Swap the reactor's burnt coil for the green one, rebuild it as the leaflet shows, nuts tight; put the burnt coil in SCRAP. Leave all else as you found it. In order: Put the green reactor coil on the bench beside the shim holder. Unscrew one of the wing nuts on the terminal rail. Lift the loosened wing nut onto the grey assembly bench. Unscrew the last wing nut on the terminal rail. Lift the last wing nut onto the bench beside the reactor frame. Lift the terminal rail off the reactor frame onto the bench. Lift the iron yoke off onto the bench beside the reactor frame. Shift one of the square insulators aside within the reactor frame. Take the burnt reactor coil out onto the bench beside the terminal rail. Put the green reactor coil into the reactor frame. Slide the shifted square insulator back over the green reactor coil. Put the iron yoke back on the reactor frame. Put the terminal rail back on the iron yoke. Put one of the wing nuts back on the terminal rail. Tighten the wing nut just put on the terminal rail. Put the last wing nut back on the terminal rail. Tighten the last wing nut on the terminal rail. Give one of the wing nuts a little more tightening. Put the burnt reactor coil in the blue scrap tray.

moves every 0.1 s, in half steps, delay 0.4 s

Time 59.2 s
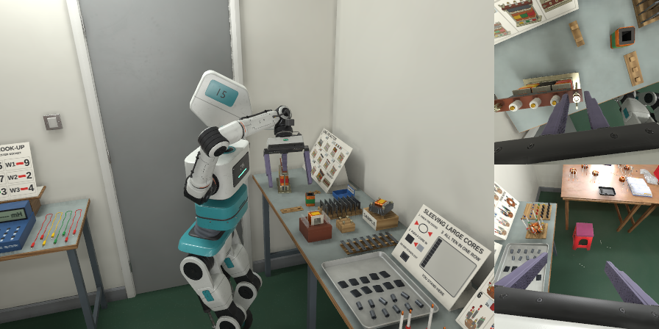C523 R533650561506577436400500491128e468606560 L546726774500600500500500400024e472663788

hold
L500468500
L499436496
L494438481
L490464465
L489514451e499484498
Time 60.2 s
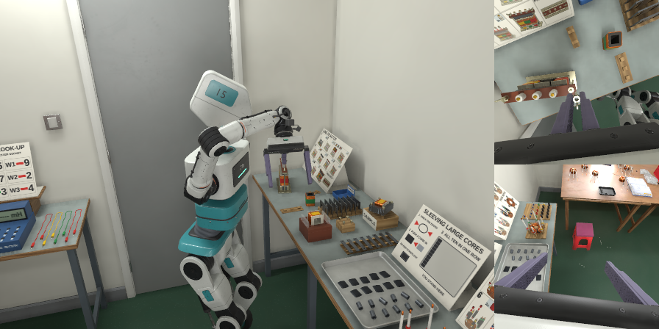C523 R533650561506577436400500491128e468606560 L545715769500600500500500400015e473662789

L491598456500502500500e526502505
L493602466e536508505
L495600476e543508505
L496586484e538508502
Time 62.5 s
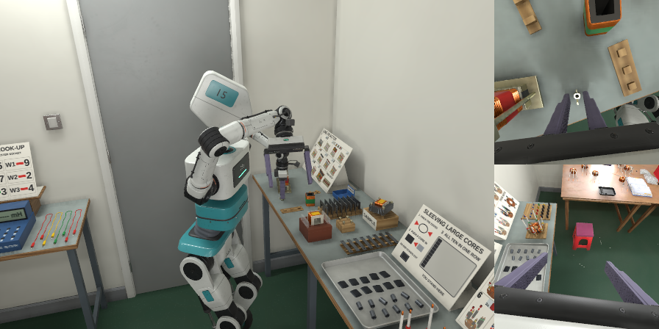C523 R533650561506577436400500491128e468606561 L540757749500600500499500400029e483661789

L506420569499544503500e477506496
L508436585499554503500
L508452596500562500503
L511466603500566500500
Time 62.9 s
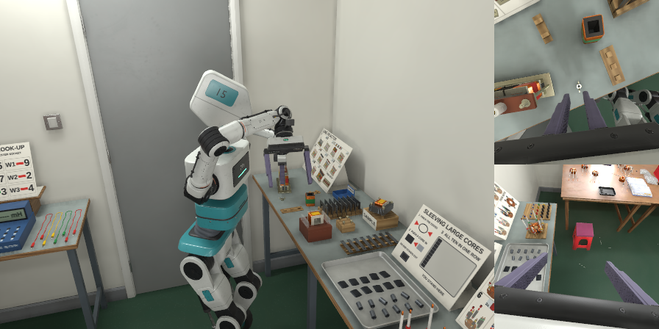C523 R533650561506577436400500491128e468606560 L541734752501600500493500400029e475660788

L510476608502568499500
L510482608502568499500e505510502
L511484610502570499500e514502503
L511486610502570499500e518484502
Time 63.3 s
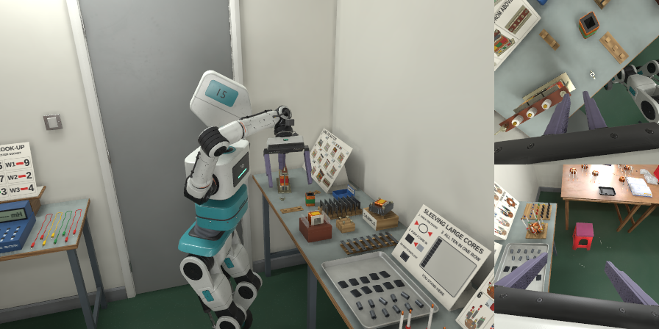C523 R533650561506577436400500491128e468606560 L542720769500600499456499410029e469661788

L509488610504570500500e527480502
L510492608504568499503
L511500599502562499500
L508522570502544499500
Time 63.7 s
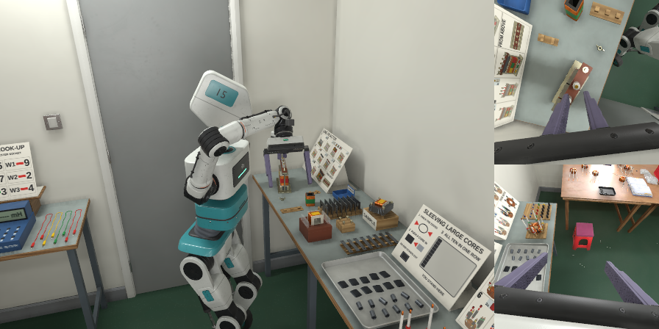C523 R533650561506577436400500491128e468606560 L544715792500600498417499444032e470662788

L505542539504524499500
L502532516504510499500
L500512504
hold
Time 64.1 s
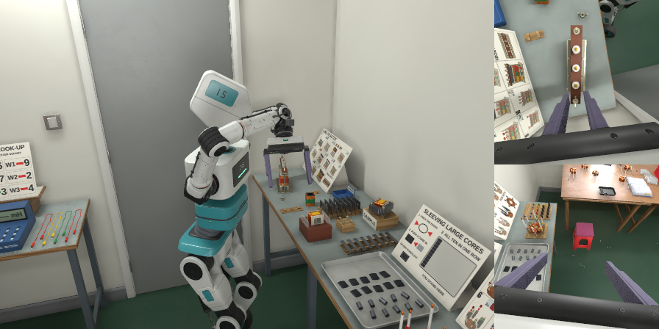C523 R533650561506577436400500491128e468606560 L546713815500600498400500490032e477660789

hold
hold
hold
L502518499
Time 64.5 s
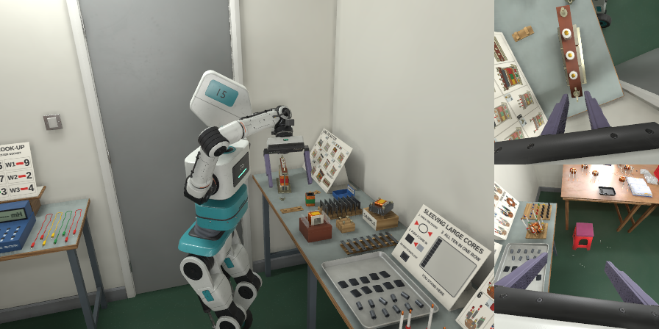C523 R533650561506577436400500491128e468606560 L546719820500600500400500502035e478661789

L502534499
L502538499500498500500
L500532500
L500518500
L500506500
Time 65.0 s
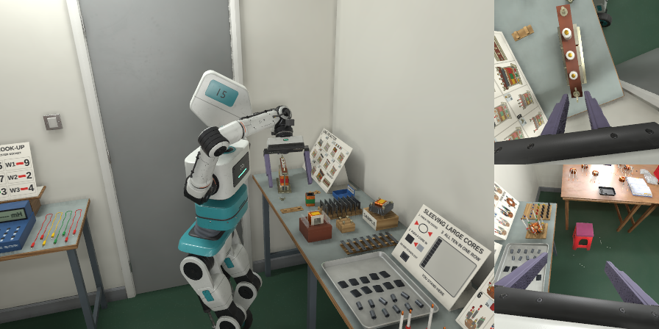C523 R533650561506577436400500491128e468606560 L546721820500600500400500501035e478661789

hold
hold
L500500500500500500465
hold
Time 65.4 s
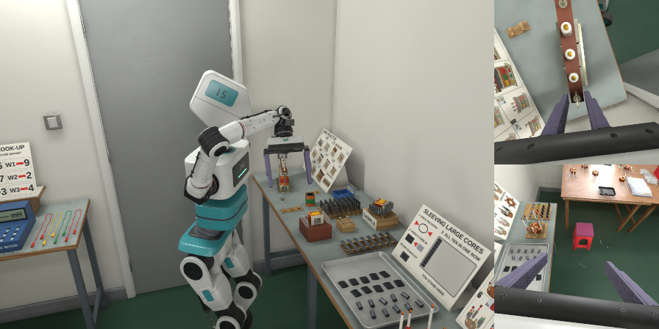C523 R533650561506577436400500491128e468606560 L546727820500600500400500501035e478662789

hold
hold
hold
hold
hold
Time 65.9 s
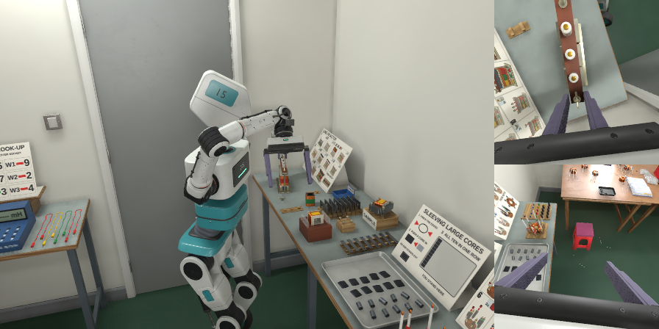C523 R533650561506577436400500491128e468606560 L546728820500600500400500501021e478662789

hold
L501498502500458500500
L501498502500414500500
L501500502500396500500
L500500500500394500500e500500500
L500500500500396500500
L500500500500396500500
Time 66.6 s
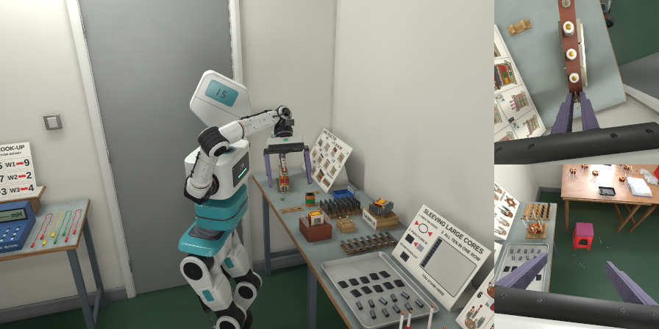C523 R533650561506577436400500491128e468606560 L546728820500600500401500489015e478662789

L500500500500396500500
L500500500500402500500
L500500500500438500500
hold
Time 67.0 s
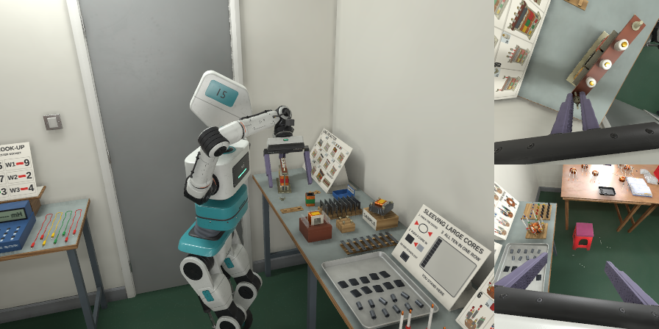C523 R533650561506577436400500491128e468606560 L546728820500600500437500422015e478661789

hold
L500500500500500500500
L500500500500500500523
hold
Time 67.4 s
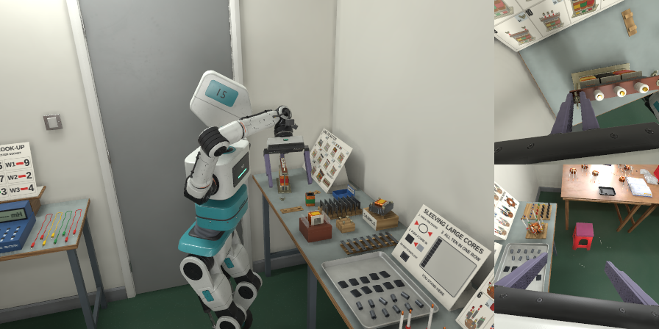C523 R533650561506577436400500491128e468606560 L546728820500600500498500400015e478659789

hold
hold
hold
L503498503
L507496508
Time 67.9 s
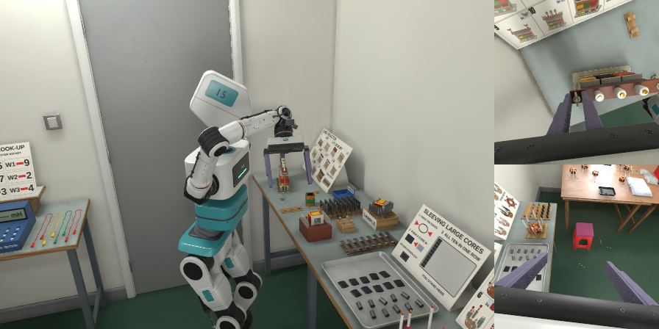C523 R533650561506577436400500491128e468606560 L546728820500600500499500400033e478659789

L519498510
L528500510
L525502520
L519502531
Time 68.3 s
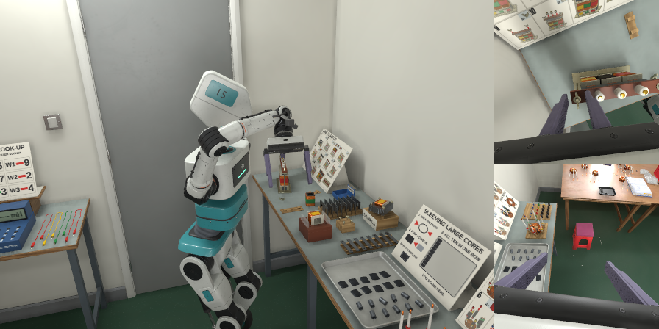C523 R533650561506577436400500491128e468606560 L547727820500600500499500400038e478660789

L506500536
L491500538
L474500527
L463500515
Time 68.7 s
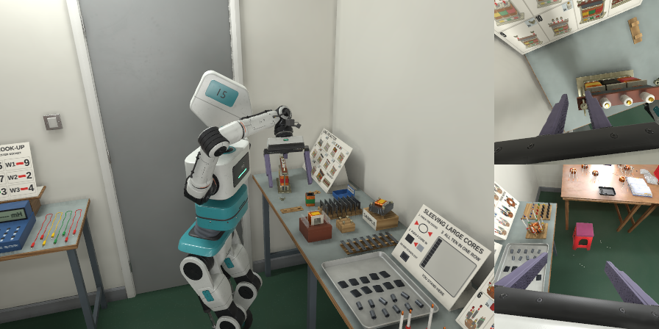C523 R533650561506577436400500491128e468606560 L552727824500600500499500400038e484660789

L457500504
L454500499501500502500e459500499
L464500484
L479500469
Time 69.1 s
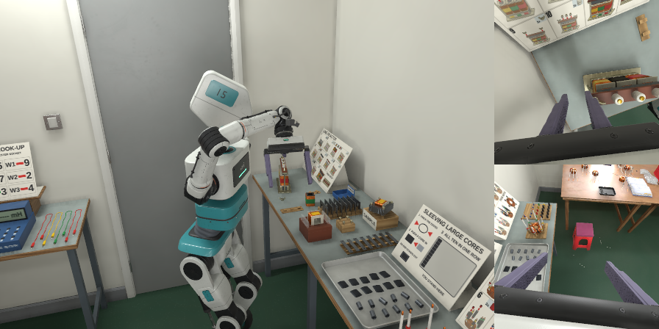C523 R533650561506577436400500491128e468606560 L549727830500600500499500400038e487661789

L493500462
L506500461
L523500471
L537500485
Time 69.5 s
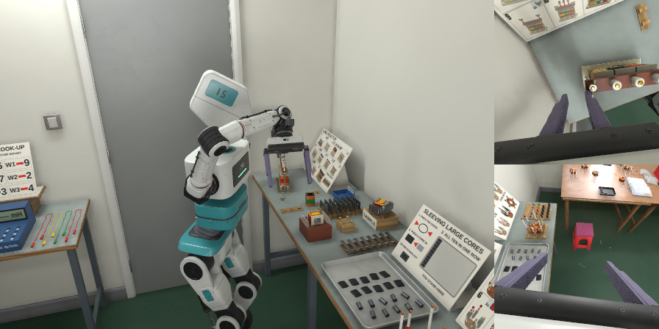C523 R533650561506577436400500491128e468606560 L541727828500600500499500400038e478660789

L545500493
L548500501
L538500515
L522500528
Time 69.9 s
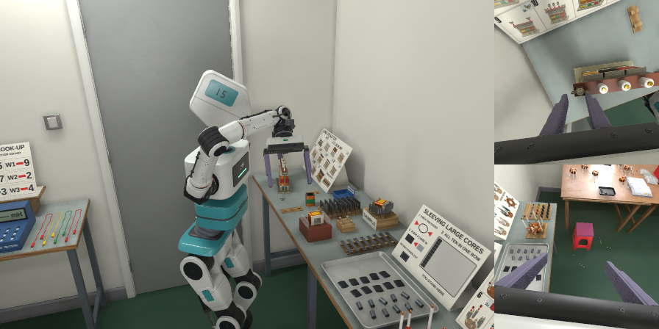C523 R533650561506577436400500491128e468606560 L543727822500600500499500400038e475660789

L506500536
L494500539
L478500530
L464500517
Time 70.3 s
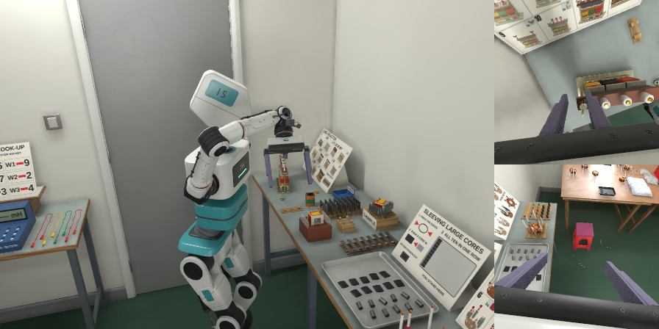C523 R533650561506577436400500491128e468606560 L552727824500600500499500400038e484661789

L457500506
L454500499
L462500485
L478500472
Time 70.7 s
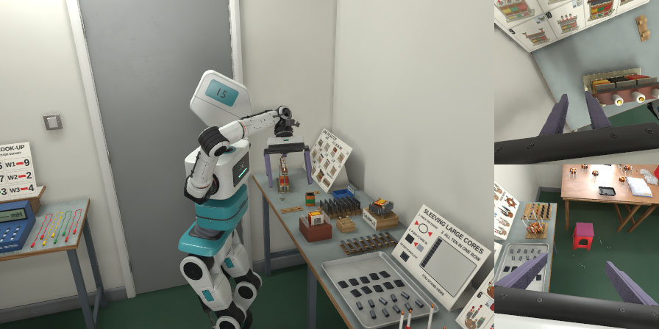C523 R533650561506577436400500491128e468606560 L549727830500600500499500400038e487661789

L492500462
L504500462
L521500470
L536500482
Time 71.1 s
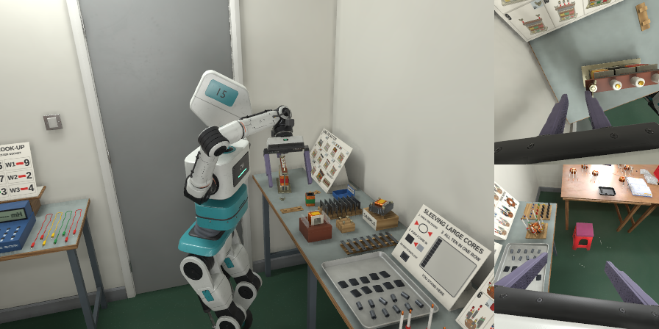C523 R533650561506577436400500491128e468606560 L541727829500600500499500400038e478660789

L544500491
L547500499
L536500514
L523500525
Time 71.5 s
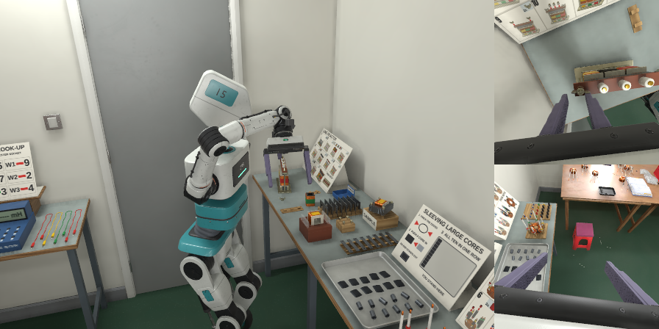C523 R533650561506577436400500491128e468606560 L543727822500600501499501400038e475659789

L513500521
hold
hold
hold
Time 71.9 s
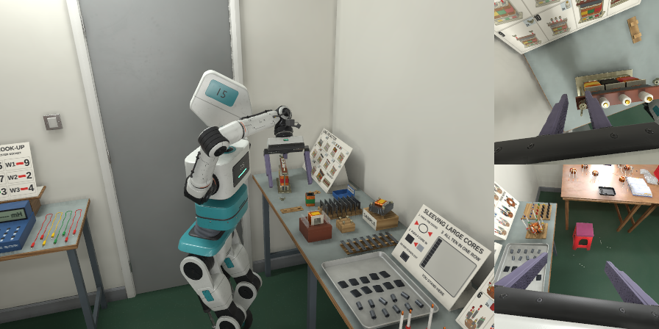C523 R533650561506577436400500491128e468606560 L551727823500600500499500400038e484660789

L497500519
L492500533
L479500530
L465500516
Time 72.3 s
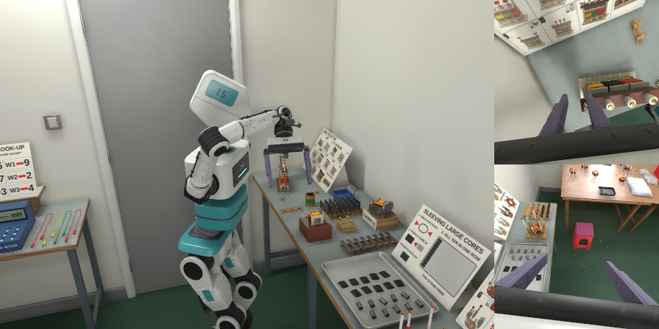C523 R533650561506577436400500491128e468606560 L552727825500600500499500400038e487661789

L457500506
L455500501
L461500488e459504499
L474500474e462504498
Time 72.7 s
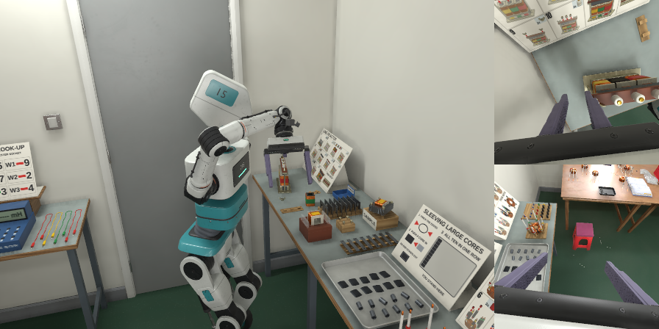C523 R533650561506577436400500491128e468606560 L550727830500600500499500400038e487661789

L490500465e473496496
L502500462
L519500467
L533500480
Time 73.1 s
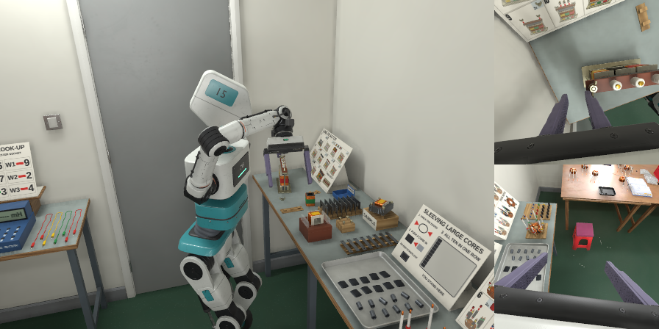C523 R533650561506577436400500491128e468606560 L541727829500600500499500400038e478660789

L544500491
L548500496
L540500510
L527500526
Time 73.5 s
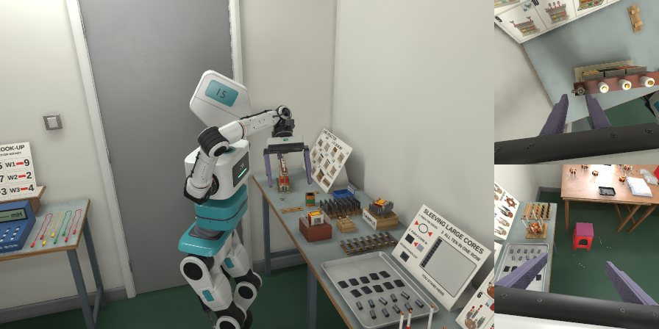C523 R533650561506577436400500491128e468606560 L543727822500600500499500400038e475660789

L512500536
L498500539
L480500532
L467500520
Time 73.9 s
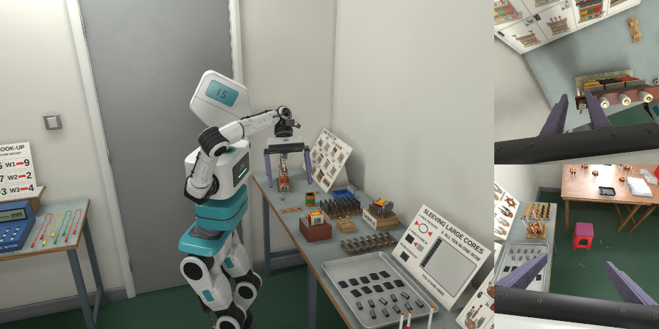C523 R533650561506577436400500491128e468606560 L551727823499600500499500400038e484661789

L459500510
L456500502
L458500491
L471500475
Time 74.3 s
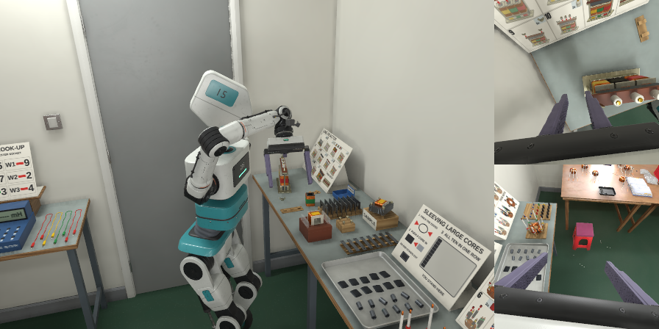C523 R533650561506577436400500491128e468606560 L550727830500600500499500400038e487661789

L486500465
L500500461
L517500467
L532500479
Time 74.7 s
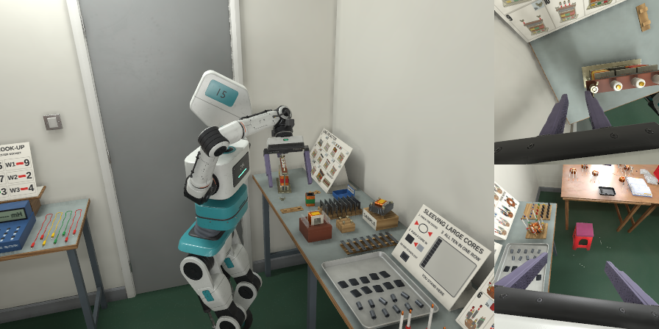C523 R533650561506577436400500491128e468606560 L541727829500600500499500400038e479660789

L543500489
L544502498
L537500511
L526500518
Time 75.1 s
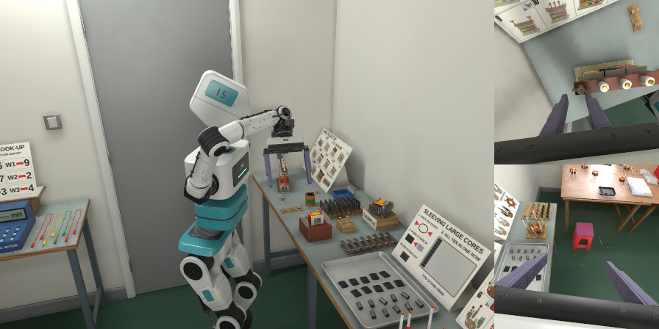C523 R533650561506577436400500491128e468606560 L543727822500600500499500400038e475659788

L509498501
L490496480500500500496
L474494478
L467496487
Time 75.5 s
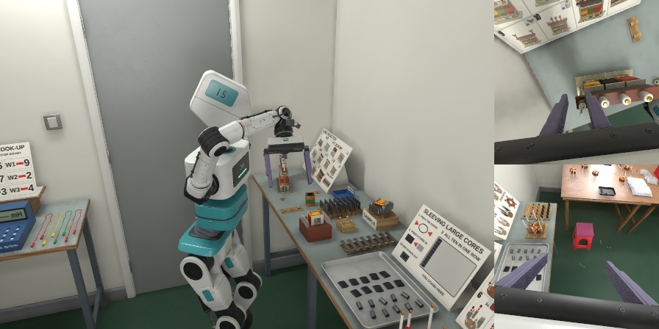C523 R533650561506577436400500491128e468606560 L551727823500600500499500400038e483660789

L477498496
hold
L500500500500500500500
L500500500500500500466
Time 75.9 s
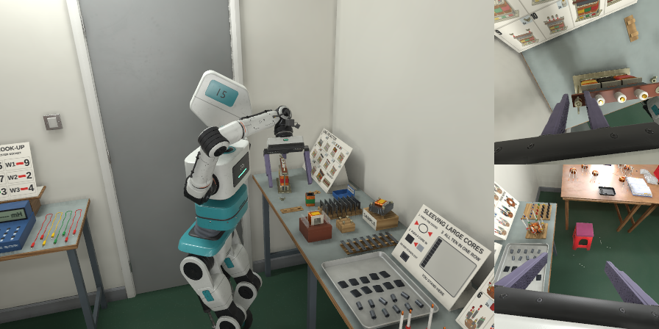C523 R533650561506577436400500491128e468606560 L548726820500600500499500400034e481660789

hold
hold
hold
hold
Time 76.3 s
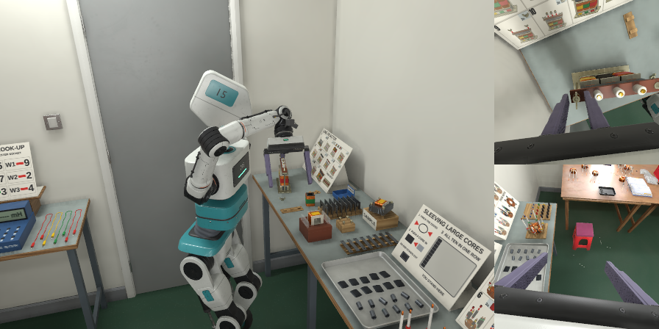C523 R533650561506577436400500491128e468606560 L546726820500600500499500400024e478659789

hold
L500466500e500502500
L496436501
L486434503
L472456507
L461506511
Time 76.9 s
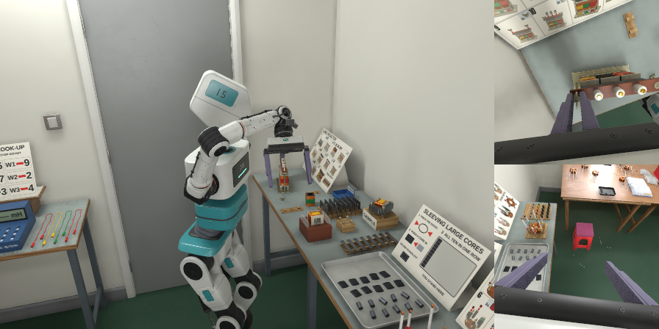C523 R533650561506577436400500491128e468606560 L546726820500600500499500400015e478659789

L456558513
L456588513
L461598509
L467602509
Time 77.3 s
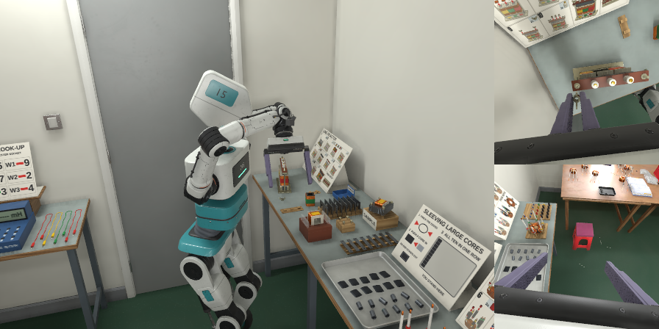C523 R533650561506577436400500491128e468606560 L542714821500600500499500400016e476658788

L473602508
L479604506
L484602504e501532502
L493588503e505532502
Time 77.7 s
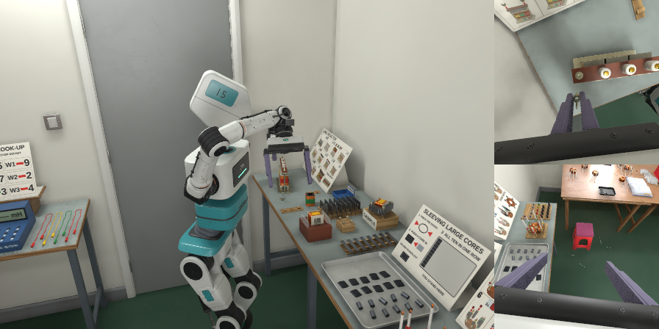C523 R533650561506577436400500491128e468606560 L533734823500600500499500400015e468660787

L496568501
L500540500
L500518500
hold
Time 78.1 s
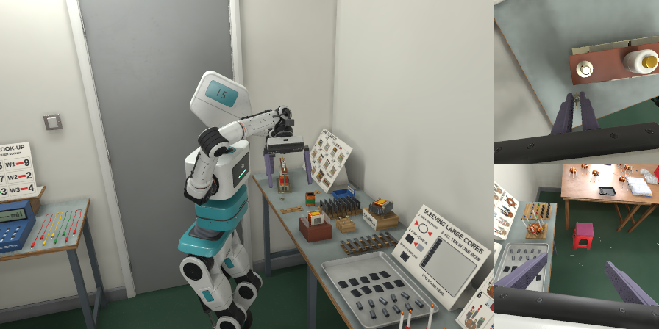C523 R533650561506577436400500491128e468607560 L529756824500600499499499400015e467666788

L500502500500500500515
L500500500500500500514
hold
hold
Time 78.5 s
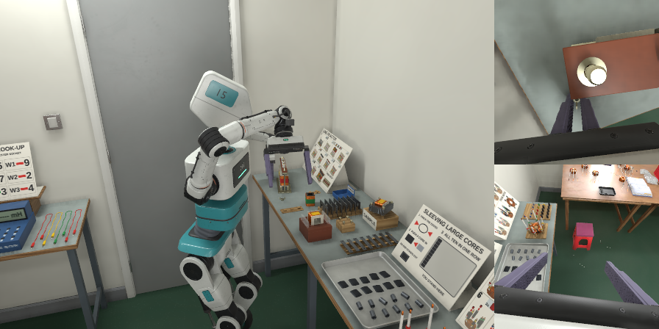C523 R533650561506577436400500491128e468607561 L529764825500600500499500400015e469670788

hold
hold
hold
hold
L500468500
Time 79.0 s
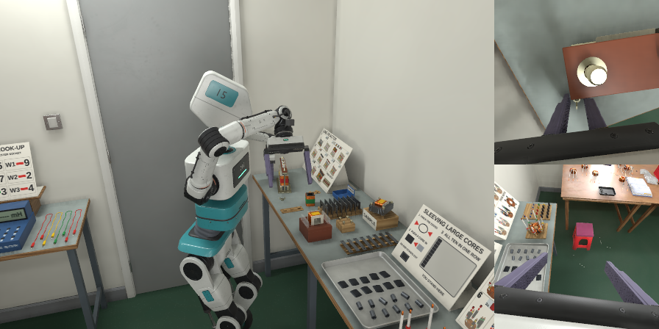C523 R533650561506577436400500491128e468607561 L529764825500600500499500400029e469670788

L500432500
L499408498
L499398498
L503394497500492500500
L507394491500482500503
L513402478498464501500e499474496
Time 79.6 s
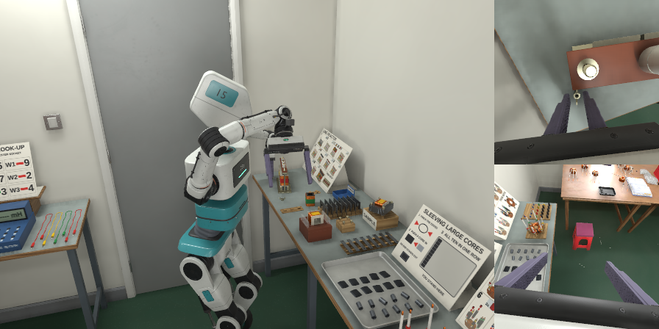C523 R533650561506577436400500491128e468607561 L529757825500600500499500400029e467667788

L522412468498446501506e506482500
L528432461498432501500e511480500
L529454459498426501505e515478500
L530470456500424500500e515482500
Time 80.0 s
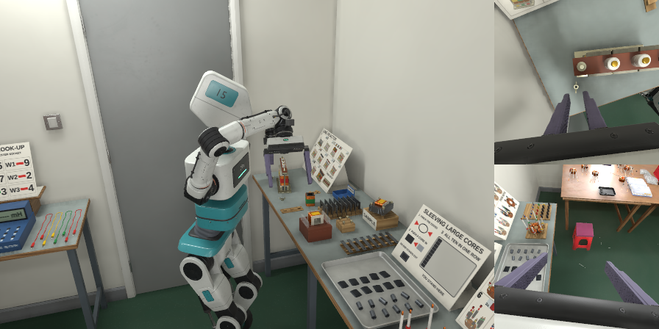C523 R533650561506577436400500491128e468607561 L529734824500600501505501400029e464660786

L528478457500424500503e513488501
L528482457498422501500e516492502
L528486457498422501503
L530490456500424500500
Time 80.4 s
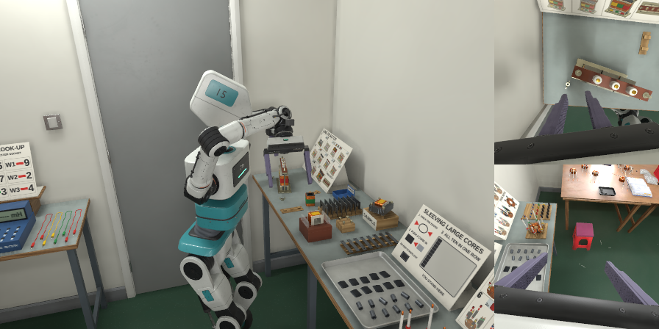C523 R533650561506577436400500491128e468606560 L535719816500600500550500414039e466655786

L529498459500426500500
L520520468499442498500
L513540480499464498500
L507530491497482499500
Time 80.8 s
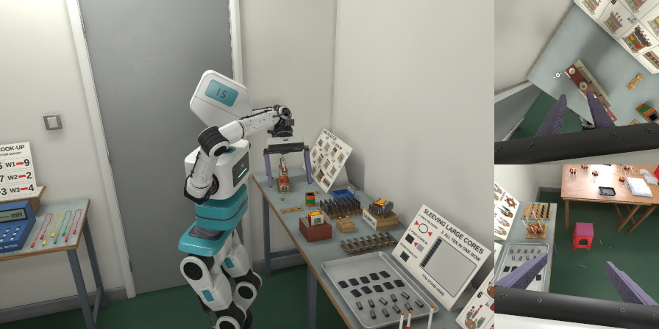C523 R533650561506577436400500491128e468606560 L541715807500600500589501455045e469653786

L503510497
L500500500500500500500
L498500501
L498504501
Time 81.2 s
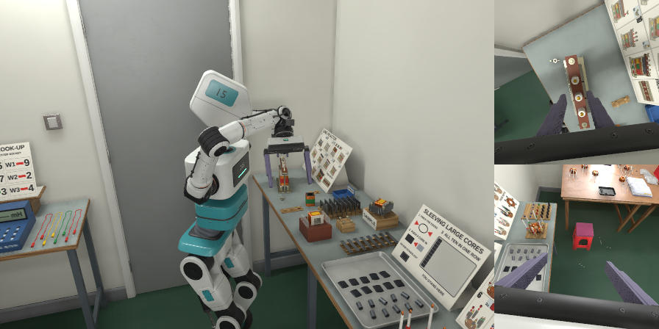C523 R533650561506577436400500491128e468606560 L546718800500600501600500496045e472652787

L498522501
L501540502
L503546501
L500542500
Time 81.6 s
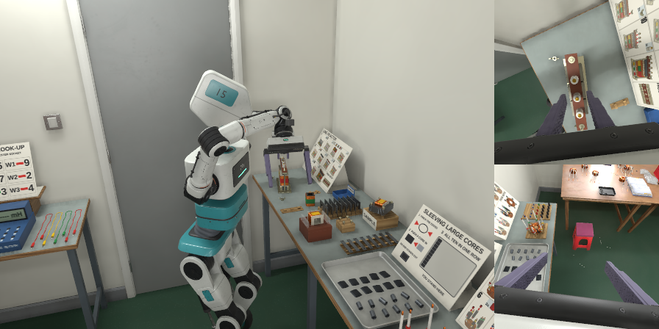C523 R533650561506577436400500491128e468606560 L546720799500600500600500499045e472652787

L500524500
L500508500
hold
hold
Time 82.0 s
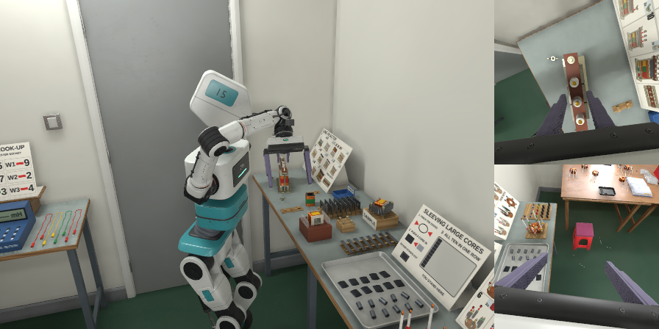C523 R533650561506577436400500491128e468606560 L546727799500600500600500499045e472653787

L500498500500502500460
L500498500500502500460
L500500500500500500460
L500500500500500500465
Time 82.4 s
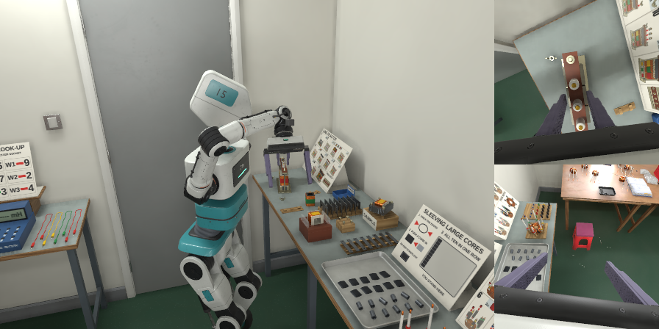C523 R533650561506577436400500491128e468606560 L546730799500600500600500499045e473653787

hold
hold
hold
hold
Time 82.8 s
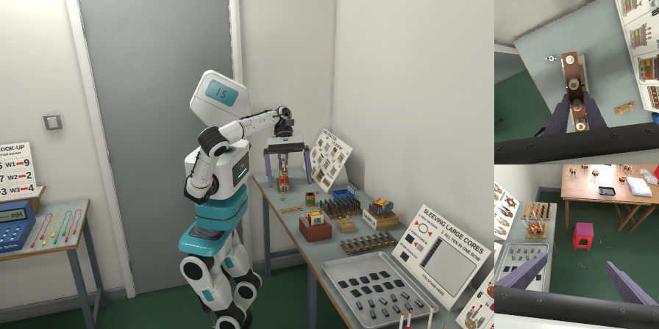C523 R533650561506577436400500491128e468606560 L546730799500600500600500498029e472653787

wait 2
L500476500
L500448500
L503426497
L509422490e506496500
L519440477
L530464467
L531492464
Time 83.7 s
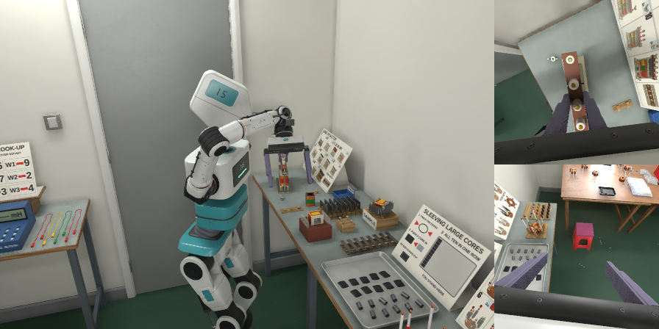C523 R533650561506577436400500491128e468606560 L546723799500600500600500498029e472652787

L526510468500498500500
L524520473
L521522477
L519522477
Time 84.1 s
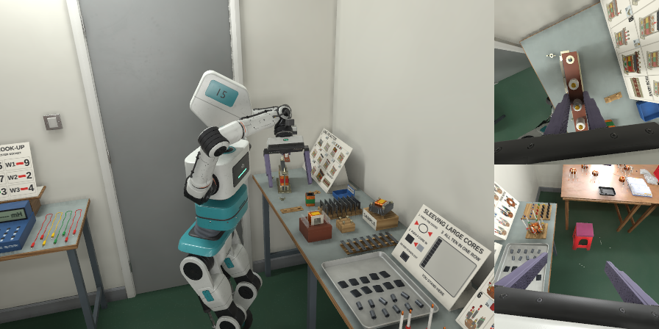C523 R533650561506577436400500491128e468606560 L551711794500600500600500498029e476651787

L517522478
L517524478
L516524481
L515524483
